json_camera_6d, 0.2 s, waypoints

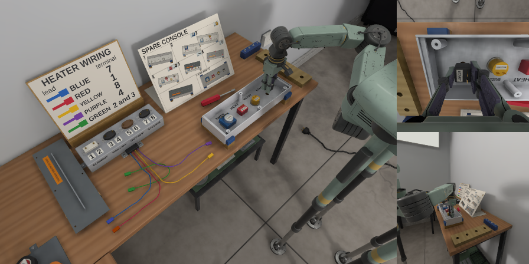R 319 -209 1224, 3 58 81, -76 54 -36, 31. Base. Camera 960, -2 -59 -81
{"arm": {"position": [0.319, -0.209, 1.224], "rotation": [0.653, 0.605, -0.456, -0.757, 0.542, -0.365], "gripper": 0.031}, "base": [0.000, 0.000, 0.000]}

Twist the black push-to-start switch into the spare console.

{"arm": {"position": [0.319, -0.207, 1.227], "rotation": [0.653, 0.605, -0.456, -0.757, 0.542, -0.364], "gripper": 0.021}, "base": [0.000, 0.000, 0.000]}
